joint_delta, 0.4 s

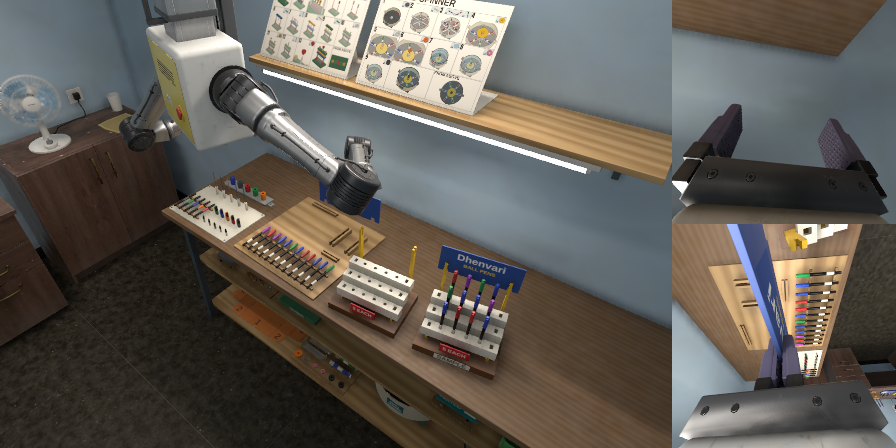R joints 36 69 -66 128 68 -74 -58, 327 -294 351, -7 16 -98, -92 -39 0, 3. L joints -42 17 19 133 12 -50 18, 271 409 305, 69 19 -70, -26 96 0, 94. Torso joints 656. Base. Camera -344 -1259 1171, 42 65 -63, 84 -55 -1

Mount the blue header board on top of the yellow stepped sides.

R495593524402604556305497 L501500500500499499500500 B500500500
